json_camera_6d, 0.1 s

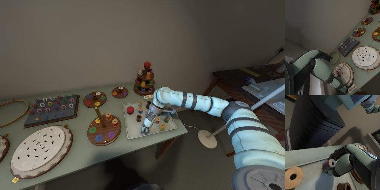R 29 182 511, -8 70 71, -65 50 -57, 20, tips 13 21 105, 20 53 106, 5 55 105. L -502 113 80, -8 71 70, 33 69 -65, 81, tips 13 10 103, 18 -89 104, 3 -90 105. Base. Head -20 31. Camera 519, 9 -70 -71
{"right": {"position": [0.029, 0.182, 0.511], "rotation": [0.751, 0.511, -0.418, -0.655, 0.495, -0.571], "gripper": 0.020, "thumb": [0.013, 0.021, 0.105], "index": [0.020, 0.053, 0.106], "middle": [0.005, 0.055, 0.105]}, "left": {"position": [-0.502, 0.113, 0.080], "rotation": [0.942, -0.174, 0.288, 0.326, 0.687, -0.649], "gripper": 0.081, "thumb": [0.013, 0.010, 0.103], "index": [0.018, -0.089, 0.104], "middle": [0.003, -0.090, 0.105]}, "base": [0.000, 0.000, 0.000], "head": [-0.346, 0.546]}

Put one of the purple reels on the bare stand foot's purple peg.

{"right": {"position": [0.019, 0.172, 0.497], "rotation": [0.751, 0.511, -0.418, -0.655, 0.495, -0.571], "gripper": 0.005, "thumb": [0.014, 0.032, 0.102], "index": [0.019, 0.047, 0.104], "middle": [0.005, 0.052, 0.104]}, "left": {"position": [-0.502, 0.113, 0.080], "rotation": [0.942, -0.175, 0.288, 0.326, 0.687, -0.649], "gripper": 0.081, "thumb": [0.013, 0.010, 0.103], "index": [0.018, -0.089, 0.104], "middle": [0.003, -0.090, 0.105]}, "base": [0.000, 0.000, 0.000], "head": [-0.345, 0.546]}
